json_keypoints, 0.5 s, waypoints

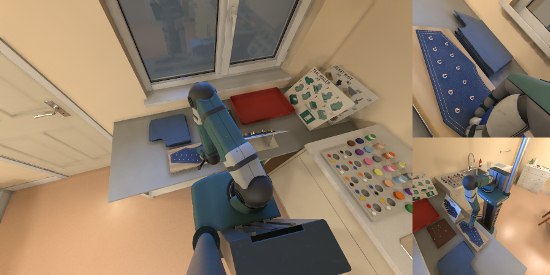R 372 124 43, -1 0 -100, 95 33 -1, 8, tips 15 30 125, 15 63 125, 7 43 68. Base. Camera 6 161 933, 50 -9 -86, -19 -98 0
{"arm": {"points": [372.4, 124.2, 162.6, 358.6, 119.5, 42.6, 385.0, 128.6, 42.5], "thumb": [15.2, 30.1, 124.7], "index": [15.5, 62.7, 125.4], "middle": [6.5, 43.4, 68.3]}, "base": [0.0, 0.0, 0.000]}

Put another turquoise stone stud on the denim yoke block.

{"arm": {"points": [375.4, 123.2, 183.7, 360.8, 118.5, 63.8, 388.8, 127.9, 63.7], "thumb": [15.2, 28.4, 124.7], "index": [15.3, 63.4, 125.4], "middle": [6.6, 42.7, 71.8]}}
